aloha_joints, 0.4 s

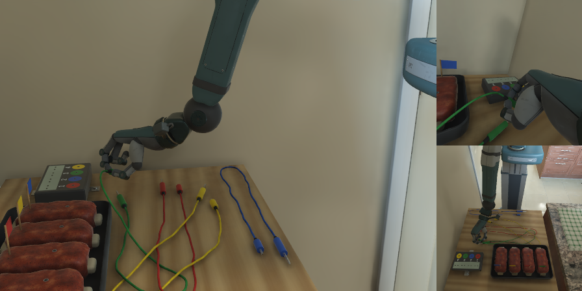R joints 18 71 92 -43 35, 704 -171 56, 52 19 -83, 67 -69 26, 0, tips 18 36 105, 18 56 108, 7 45 63. Torso joints 810. Base. Camera 583 795 444, -10 -94 -32, -99 11 0
[0.307, 1.239, 1.602, -0.742, 0.608, 0.00, 0.018, 0.036, 0.105, 0.018, 0.056, 0.108, 0.007, 0.045, 0.063, 0.810, 0.000, 0.000, 0.000]

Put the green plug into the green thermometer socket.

[0.332, 1.311, 1.505, -0.841, 0.872, 0.00, 0.021, 0.056, 0.092, 0.024, 0.035, 0.093, 0.007, 0.045, 0.063, 0.810, 0.000, 0.000, 0.000]
